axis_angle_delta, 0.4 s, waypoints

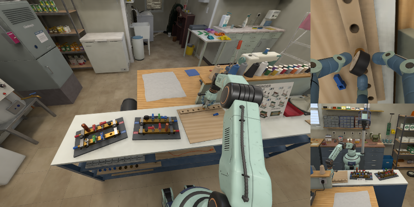R 590 -283 70, 0 0 -100, 79 -61 0, 37, tips 0 -27 146, 23 13 147, -23 13 147. Base. Head -6 47. Camera 51 202 715, 68 -7 -73, -11 -99 0

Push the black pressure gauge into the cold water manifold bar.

position: 0.0 0.0 -0.2; gripper: 1.6; thumb: 0.0 1.1 0.0; index: -1.1 -0.6 0.0; middle: 1.0 -0.6 0.0
head: -0.1 0.0
